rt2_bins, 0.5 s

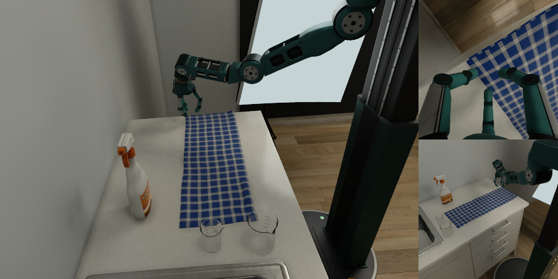R 609 -251 54, -14 0 -99, -50 86 7, 44, tips 0 -31 152, 26 15 153, -26 15 152. Camera 548 929 688, -1 -83 -56, -100 5 -5

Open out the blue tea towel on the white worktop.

0 128 128 120 128 128 128 178 128 128 128 128 128 128 128 128 128
